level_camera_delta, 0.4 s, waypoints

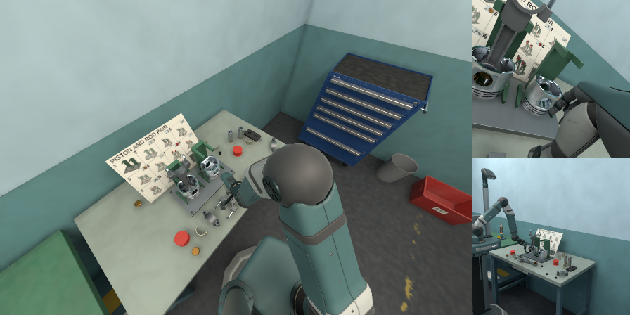R -58 727 339, -20 97 17, -38 -23 90, 41, tips 15 8 125, 15 85 126, 6 43 74. Base. Head 40 55. Camera 841, 0 82 57, 100 0 0

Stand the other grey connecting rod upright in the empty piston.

R500500500500500500499t500499500i500500500m500500500 B545500501
